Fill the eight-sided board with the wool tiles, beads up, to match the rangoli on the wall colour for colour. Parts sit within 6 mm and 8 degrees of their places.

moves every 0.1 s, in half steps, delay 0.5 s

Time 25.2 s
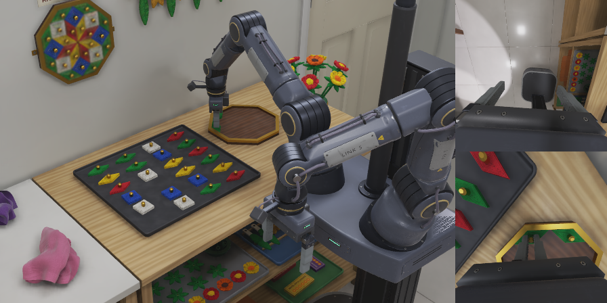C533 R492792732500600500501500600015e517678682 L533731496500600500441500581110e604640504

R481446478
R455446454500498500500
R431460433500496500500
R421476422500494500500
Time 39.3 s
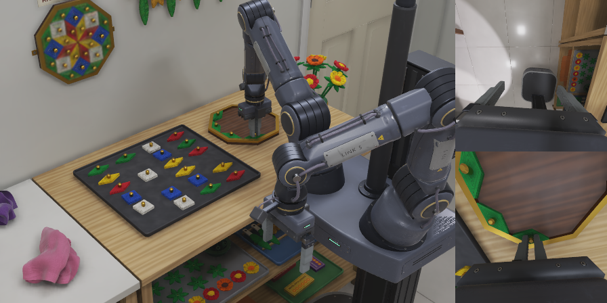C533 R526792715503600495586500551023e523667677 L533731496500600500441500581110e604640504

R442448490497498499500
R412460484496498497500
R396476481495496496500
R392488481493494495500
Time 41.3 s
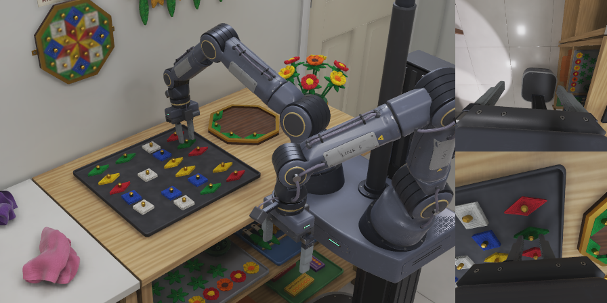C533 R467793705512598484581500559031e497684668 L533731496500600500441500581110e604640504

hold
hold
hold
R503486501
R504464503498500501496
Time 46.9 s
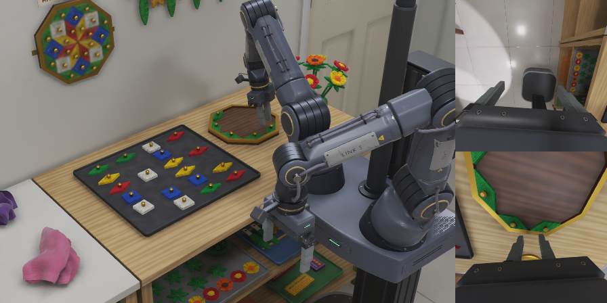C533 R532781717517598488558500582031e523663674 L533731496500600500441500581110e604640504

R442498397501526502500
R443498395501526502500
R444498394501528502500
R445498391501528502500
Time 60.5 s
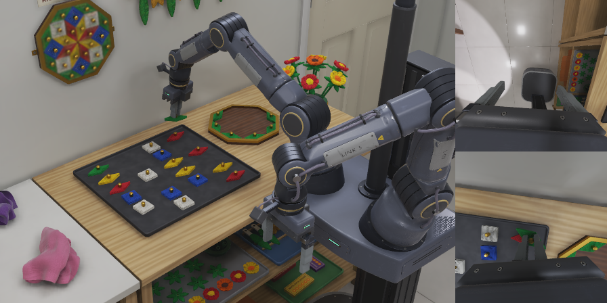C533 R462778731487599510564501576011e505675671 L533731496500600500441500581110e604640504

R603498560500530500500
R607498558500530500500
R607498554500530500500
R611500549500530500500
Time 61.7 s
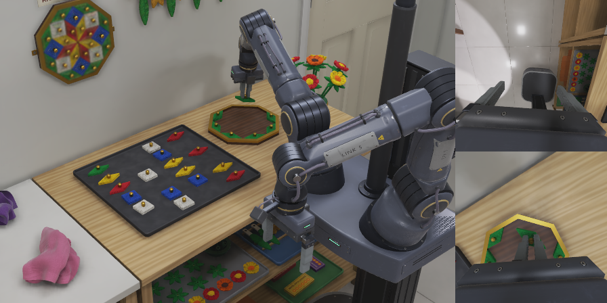C533 R525780764495598517597500526011e527680688 L533731496500600500441500581110e604640504

R499500498
hold
hold
R502510499
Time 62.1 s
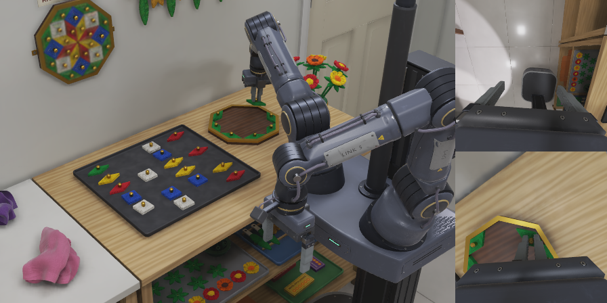C533 R529785765496599517597500525011e528683690 L533731496500600500441500581110e604640504

R499520498500498500500
R499524498
R500518500
R503514501
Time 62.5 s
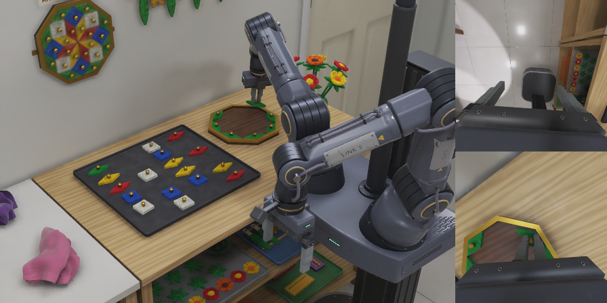C533 R529785765496598517597500525011e528683690 L533731496500600500441500581110e604640504

R504510503
R504508503
R503506501
hold
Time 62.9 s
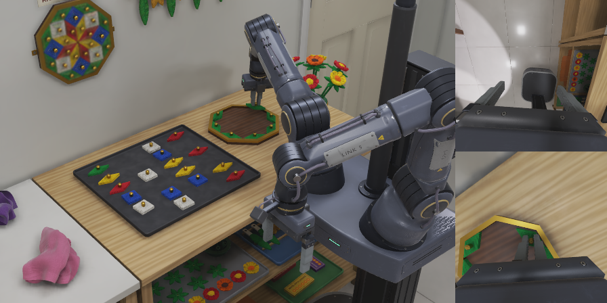C533 R529789765496599517597500526011e528686692 L533731496500600500441500581110e604640504

hold
R502498499500500500520
hold
hold
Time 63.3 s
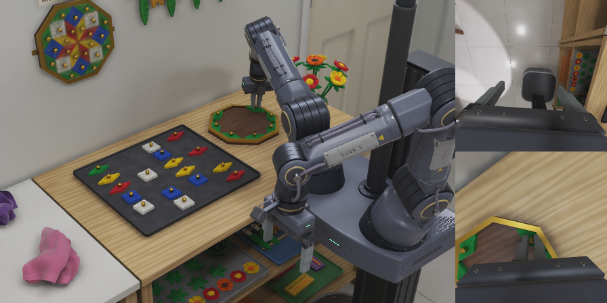C533 R529792766496599517597500526011e529688693 L533731496500600500441500581110e604640504

hold
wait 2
R502494499
R498474496
R490454490500498500500
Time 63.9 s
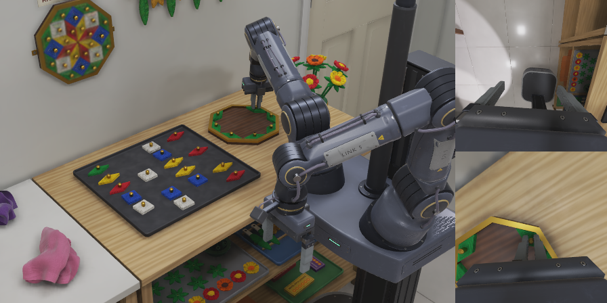C533 R529792766496599517597500525031e529688693 L533731496500600500441500581110e604640504

R462448468500496500500
R435456447501492502500
R414470433501488502500
R408484427500484500500
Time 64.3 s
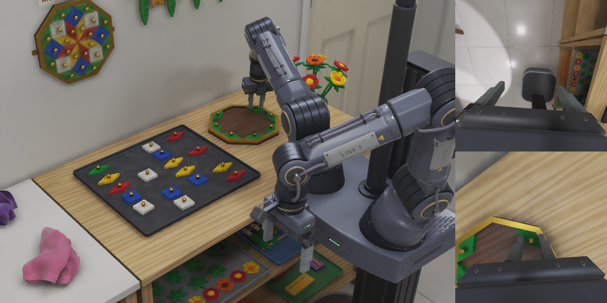C533 R528789765496598517597500526031e528687692 L533731496500600500441500581110e604640504

R405494426500482500500
R405496426503480501500
R408498427503482501500
R404498425501480502500
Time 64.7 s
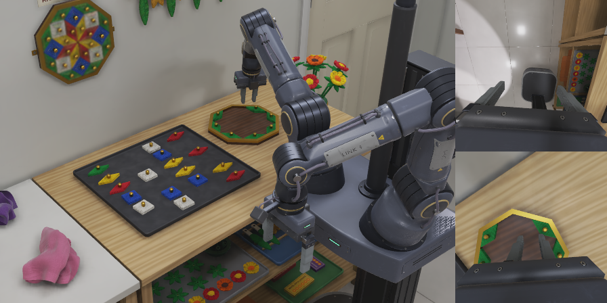C533 R514781755494598517595500532031e523676684 L533731496500600500441500581110e604640504

R404498425501480502500
R408498427501482502500
R407498425501482502500
R408498427501482502500
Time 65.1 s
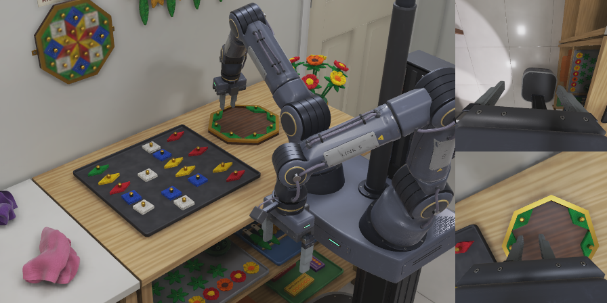C533 R497781742492598517590500543031e515670675 L533731496500600500441500581110e604640504

R405498426501482502500e470498466
R407498425501482502500
R407496425501480502500
R405498426501480502500
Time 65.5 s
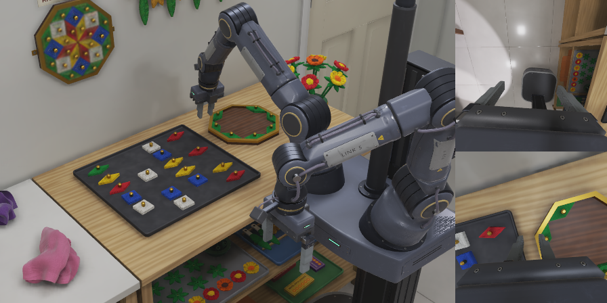C533 R474781724488598517583500556031e508668667 L533731496500600500441500581110e604640504

R404498425501482502500
R407498425501482502500
R406496424501480502500
R408496427501482502500
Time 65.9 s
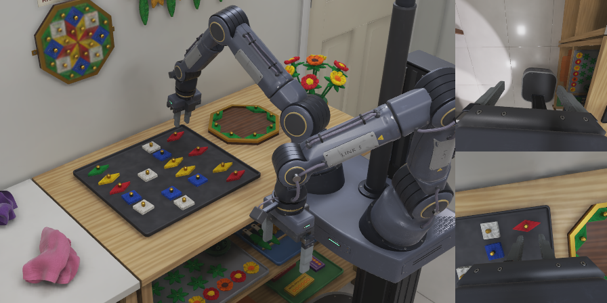C533 R454780710485598516574500567031e501668660 L533731496500600500441500581110e604640504

R407498425501482502500
R408498427502482504500
R407498425502480504500
R407500425501480502500
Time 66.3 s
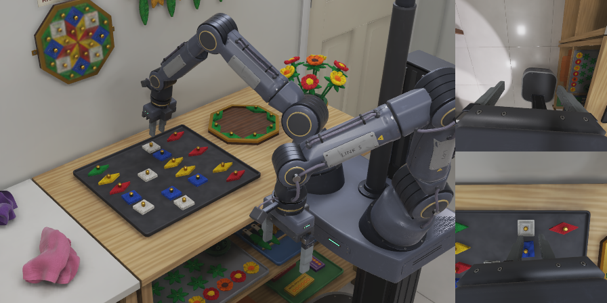C533 R434780694483597515565500576031e493671652 L533731496500600500441500581110e604640504

R408508427501482502500
R413518429499482503500
R431534444499484503500
R454546461501490502500
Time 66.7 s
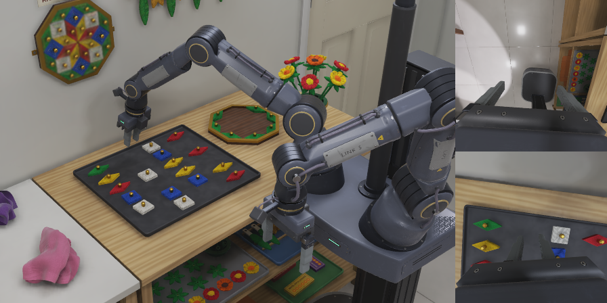C533 R414780679480597513554500584031e486678644 L533731496500600500441500581110e604640504

R478546480501494502500
R494532494
R501516502
R503506501
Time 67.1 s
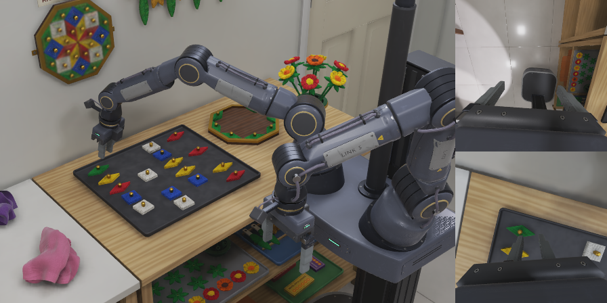C533 R397786667478597511544500590031e478691639 L533731496500600500441500581110e604640504

hold
hold
R502496499500500500477
hold
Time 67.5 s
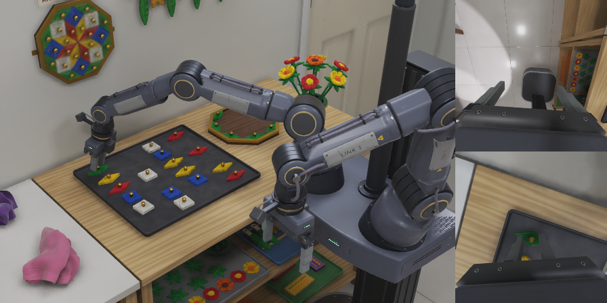C533 R396792665477597510542500591031e476699638 L533731496500600500441500581110e604640504

hold
hold
hold
hold
R503494501501500502496
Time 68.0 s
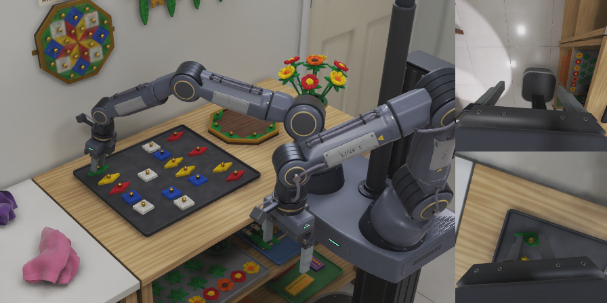C533 R395792665477597510542500591031e476700638 L533731496500600500441500581110e604640504

R505474502501500502504
R510450506
R530434522500502500500
R553434544500506500500
R575450562500508500500
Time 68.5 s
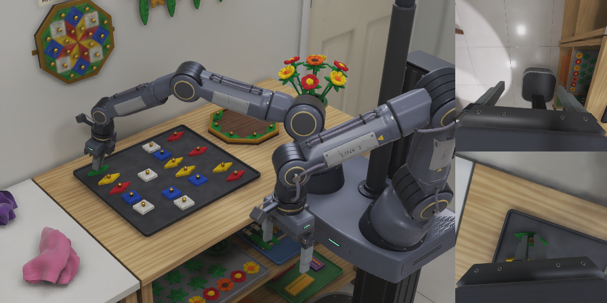C533 R395792665477597511542500591011e476699638 L533731496500600500441500581110e604640504

R584472571499508498500
R590488574499510498500
R591496576500510500500
R591496576500510500500
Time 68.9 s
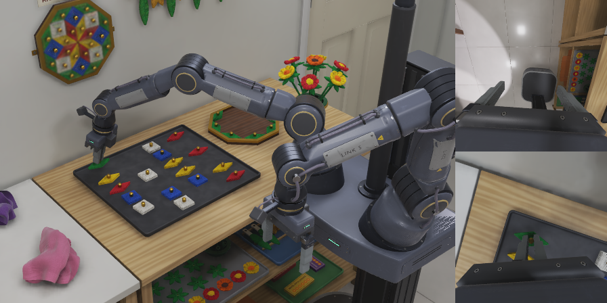C533 R401781670476596511544500590011e480687640 L533731496500600500441500581110e604640504

R588498575500510500500
R592498577500510500500
R591498576500510500500
R588496575500510500500
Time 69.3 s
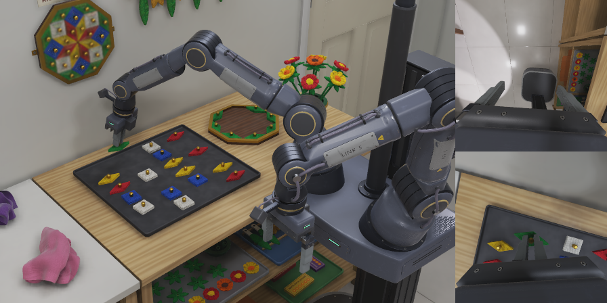C533 R416778683477597512549500587011e489675647 L533731496500600500441500581110e604640504

R587498576500510500500
R587498576500510500500
R589498579500510500500
R590498581500510500500
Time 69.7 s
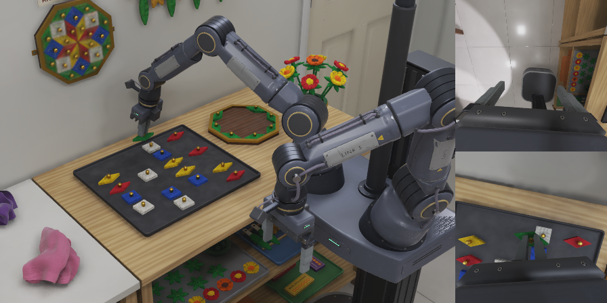C533 R437778700478597514555501583011e497670656 L533731496500600500441500581110e604640504

R588498578500510500500
R587498580500510500500
R584498579500510500500
R588498582502510499500
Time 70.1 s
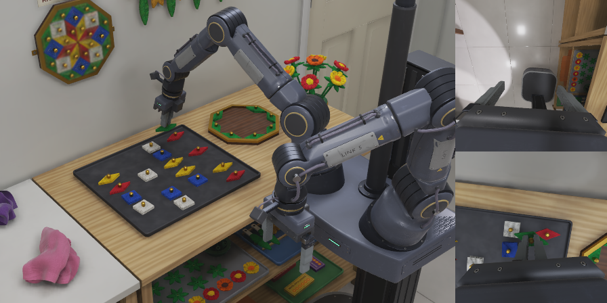C533 R453778714479597515561500579011e505667664 L533731496500600500441500581110e604640504

R588498582502510499500
R584500579500510500500
R586500583500510500500
R585500581501510502500
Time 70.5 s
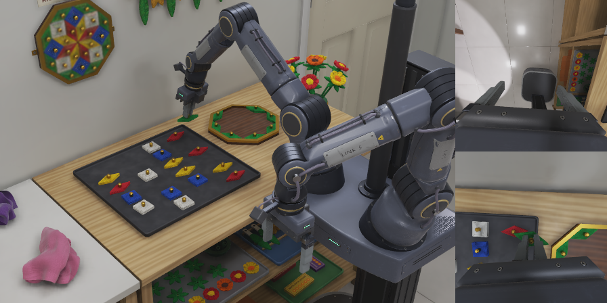C533 R473778732480597517567501574011e513668672 L533731496500600500441500581110e604640504

R583502578501510502500
R578506572500508500500
R563510561
R542520539502502499500
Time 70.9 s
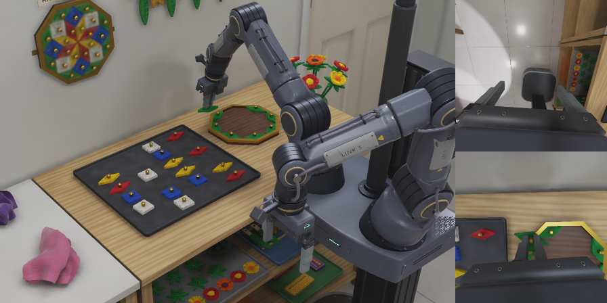C533 R490778749482597518572500570011e520672680 L533731496500600500441500581110e604640504

R521526518
R507524505
R503516501
hold
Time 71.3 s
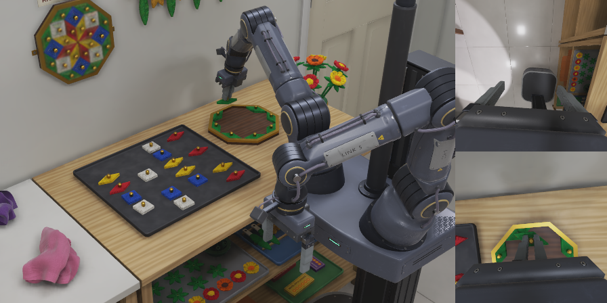C533 R504779762483597519575500566011e527679688 L533731496500600500441500581110e604640504

hold
R502498499
hold
R502500499
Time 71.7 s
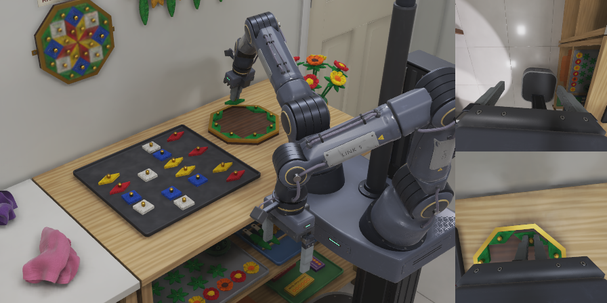C533 R509784766483597520576500565011e528683690 L533731496500600500441500581110e604640504

R502510499
R500522500498498501500
R500526500
R500520500
R501512502
R499508503
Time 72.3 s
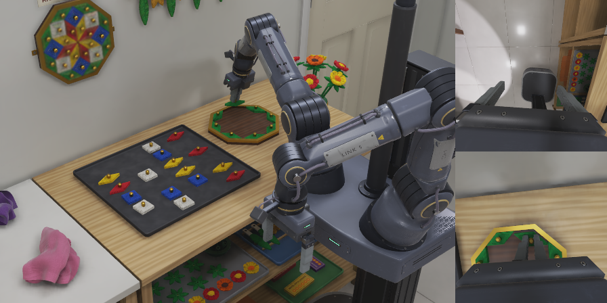C533 R509785766483597520576500565011e528684691 L533731496500600500441500581110e604640504

R501506502
R500506500
hold
R502500499
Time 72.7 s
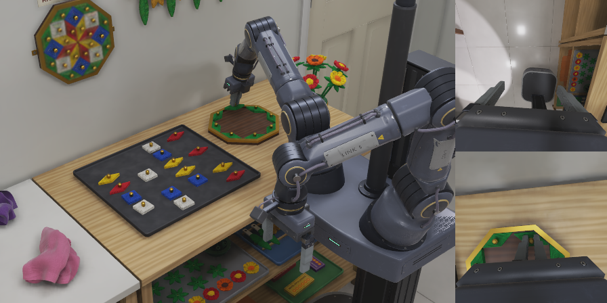C533 R508790766483597519575501566011e528688692 L533731496500600500441500581110e604640504

hold
hold
hold
R502500499500500500520
